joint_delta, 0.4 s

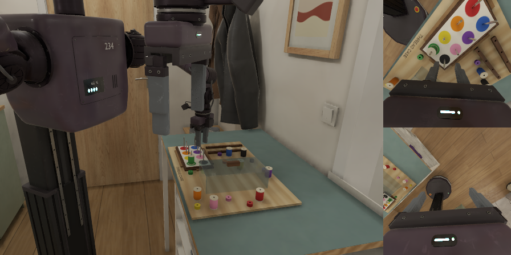R joints -31 147 51 99 -84 45 141, 465 -212 451, 0 0 -100, 0 -100 0, 110. L joints 83 109 -108 123 -68 -11 89, 248 445 117, -1 0 -100, 24 97 0, 40. Torso joints 834. Base. Camera 623 -545 559, -37 87 -34, 92 40 1

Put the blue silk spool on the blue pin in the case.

R503500500499497502498500 L491405495296541568337500 T498 B500500500
